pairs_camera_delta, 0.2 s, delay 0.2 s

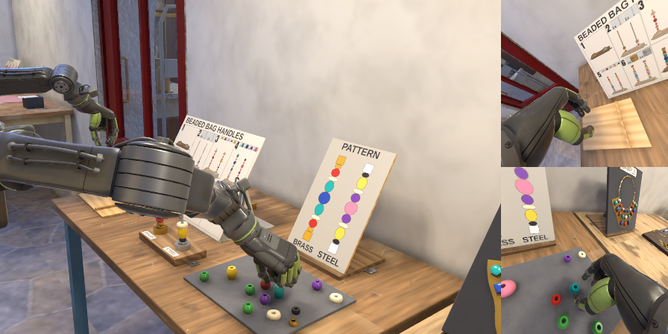R 57 230 990, 5 84 54, 97 9 -23, 19, tips 16 23 124, 16 70 125, 6 43 73, -10 41 65, -21 40 59. L -443 -76 1475, -1 96 28, -60 22 -77, 25, tips 15 -27 125, 23 -67 125, 6 -66 126, -10 -40 66, -21 -39 60. Base. Camera 547, 2 -96 -27

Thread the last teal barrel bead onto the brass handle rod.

R: position x=+2 y=+19 z=+16 grip=+1 thumb thumb_x=-1 thumb_y=-1 thumb_z=+0 index index_x=-1 index_y=+2 index_z=+0 middle middle_x=+0 middle_y=+0 middle_z=+1 ring ring_x=+0 ring_y=+0 ring_z=+0 little little_x=+0 little_y=+0 little_z=+1 | L: position x=+0 y=+0 z=+0 grip=+1 thumb thumb_x=+0 thumb_y=+0 thumb_z=+0 index index_x=+0 index_y=+0 index_z=+0 middle middle_x=+0 middle_y=-1 middle_z=-1 ring ring_x=+0 ring_y=+0 ring_z=+0 little little_x=+1 little_y=+0 little_z=-1 | base forward=+0 left=+0 turn_left=+0.0
